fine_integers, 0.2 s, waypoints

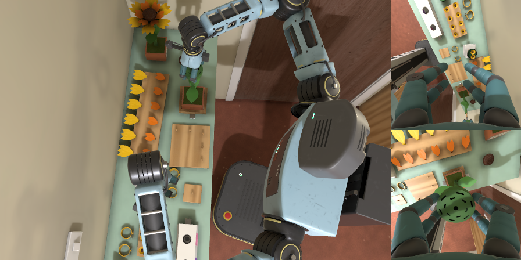R 467 -246 287, 0 0 -100, -1 -100 0, 57, tips 19 -36 131, 19 36 131, -19 36 131, -19 -36 131. L 426 167 391, 0 0 -100, 100 -8 0, 29, tips 19 23 131, 19 -22 131, -19 -22 131, -19 22 131. Base. Camera 288 254 1284, 9 -28 -95, -94 -33 0
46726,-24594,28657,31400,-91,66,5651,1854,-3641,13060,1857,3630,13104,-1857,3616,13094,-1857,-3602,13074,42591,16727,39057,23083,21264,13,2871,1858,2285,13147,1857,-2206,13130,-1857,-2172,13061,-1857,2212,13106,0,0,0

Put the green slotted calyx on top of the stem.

46726,-24560,28396,31416,-92,123,4162,1851,-3058,13042,1857,2367,12941,-1857,2346,12925,-1857,-2295,12897,42582,16714,39063,23078,21259,1,2887,1858,2281,13150,1857,-2200,13136,-1857,-2153,13032,-1857,2243,13113,-10,-11,2
